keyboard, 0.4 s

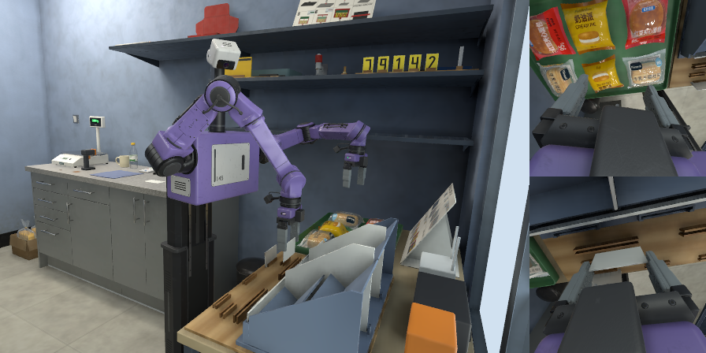R 92 395 1017, 1 100 -1, -47 0 -88, 89. L 375 247 1318, -1 100 1, -74 0 -67, 94. Base. Camera 1359, 1 17 98, 100 -3 0

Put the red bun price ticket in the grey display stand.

R> d54 f9 w30 x9
